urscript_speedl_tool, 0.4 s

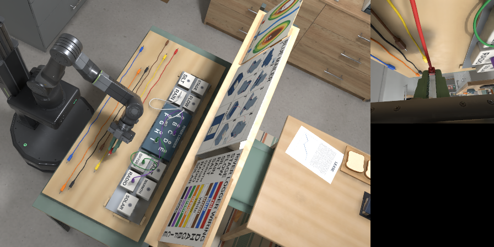R -87 1565 550, -39 69 -61, 84 -1 -55, 11. Base. Camera 1667, 14 90 40, 99 -16 0

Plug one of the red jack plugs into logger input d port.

speedl(in_tool([-0.041, 0.044, -0.106, 0.36, 0.76, 0.46]), a=5)
rq_move(255)
set_base([0.000, 0.000, 0.000])
